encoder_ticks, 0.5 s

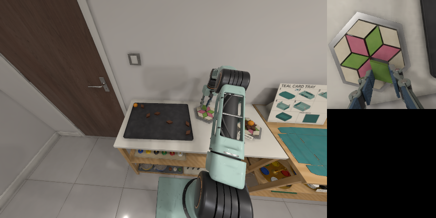R joints 14 63 0 56 0 61 -17, 668 -164 69, 0 0 -100, -5 100 0, 34. Torso joints 438. Base. Camera -1 140 714, 68 4 -73, 6 -100 0
2211,2761,2049,2688,2043,2743,1852,34,438,0,0,2048

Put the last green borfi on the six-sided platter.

2208,2778,2047,2693,2039,2718,1851,32,438,0,0,2048
